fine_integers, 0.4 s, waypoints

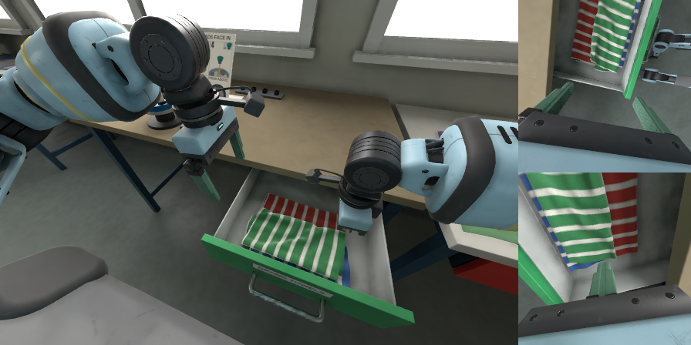R 494 -90 783, 8 -12 -99, 100 0 8, 0. L 447 174 912, 5 -17 -98, -100 0 -5, 108. Base. Head 20 45. Camera 234 28 1161, 66 24 -71, 34 -94 0
49366,-9049,78312,21232,21175,-370,0,44723,17355,91161,21523,-21619,2427,10775,0,0,0,3475,7854

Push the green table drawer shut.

47535,-8686,81270,21268,21203,-176,184,44762,17332,91141,21528,-21618,2429,10775,0,0,0,3466,7855
